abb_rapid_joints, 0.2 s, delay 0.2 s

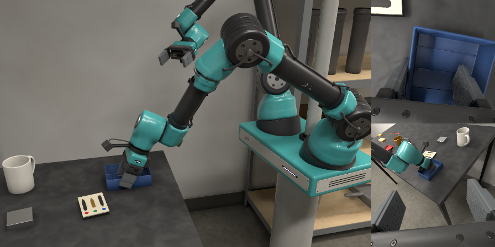R joints 20 -2 132 88 41 48, 432 -271 311, 75 57 -32, 58 -81 -7, 94. L joints -14 54 107 -102 20 -80, 704 14 25, 43 -7 -90, -14 -99 1, 64. Camera 920 1051 656, -35 -85 -39, -93 38 0
T_ROB_R: MoveAbsJ [20.2,-2.4,131.9,87.6,41.4,48.5], vmax, fine, tool0;
T_ROB_R: g_MoveTo 94.0;
T_ROB_L: MoveAbsJ [-14.2,54.3,107.4,-101.6,20.3,-80.3], vmax, fine, tool0;
T_ROB_L: g_MoveTo 64.1;

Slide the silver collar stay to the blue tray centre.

T_ROB_L: MoveAbsJ [-13.3,54.2,107.5,-102.5,20.6,-80.4], vmax, fine, tool0;
T_ROB_L: g_MoveTo 40.2;
